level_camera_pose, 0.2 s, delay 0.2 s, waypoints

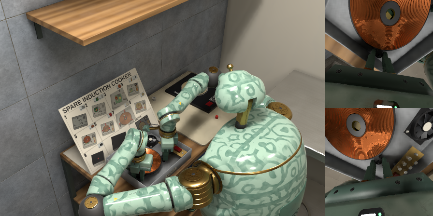R 25 1040 1019, -4 100 -2, -6 1 100, 19. L -81 1043 902, 1 100 5, 98 0 -19, 19. Base. Camera 1079, 1 61 79, 100 -1 0
R506760505496600498494501600019 L480761475501600505598500481019 B500500500

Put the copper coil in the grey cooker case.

R506760505496600498493502600029 L480761476501600505598500481028
